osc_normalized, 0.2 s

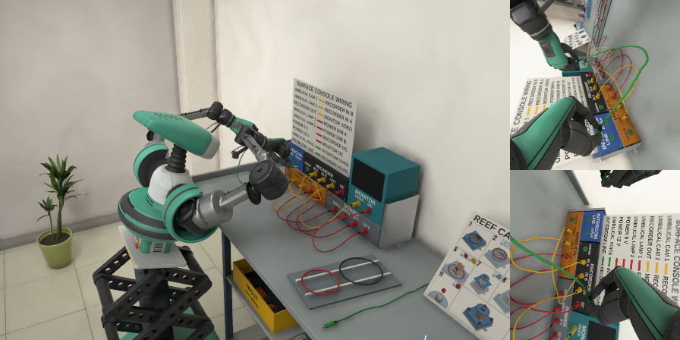R 521 -95 234, 50 -57 -65, 75 66 1, 0, tips 13 36 124, 16 58 125, 7 44 66, -10 42 58, -22 41 53. L 512 169 230, 71 17 -69, -22 98 1, 0, tips 13 -36 123, 16 -59 125, 7 -44 65, -10 -42 59, -22 -40 53. Base. Camera -301 -1409 948, 41 80 -43, 89 -46 0

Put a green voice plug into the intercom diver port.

[0.036, 0.073, -0.066, -0.019, -0.031, 0.211, 1.00, 0.000, 0.000, 0.000, 0.000, 0.000, 0.000, 0.000, 0.000, 0.000, 0.000, 0.000, 0.000, 0.000, 0.000, 0.000, 0.121, -0.001, -0.174, -0.010, 0.009, -0.046, 1.00, 0.000, 0.000, 0.000, 0.000, 0.000, 0.000, 0.000, 0.000, 0.000, 0.000, 0.000, 0.000, 0.000, 0.000, 0.000, 0.000, 0.000, 0.000]
